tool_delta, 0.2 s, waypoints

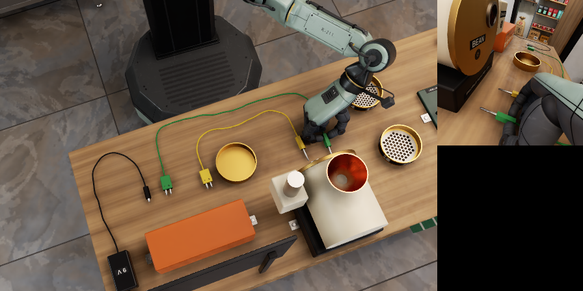R 250 1188 444, 9 94 -33, -97 0 -26, 3, tips 22 39 129, 24 70 131, 8 52 89, -14 48 79. Base. Camera 1187, -2 94 34, 100 2 0

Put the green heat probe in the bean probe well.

R500500500500500500497t501510495i502492495m500500496r500500496 B500500500
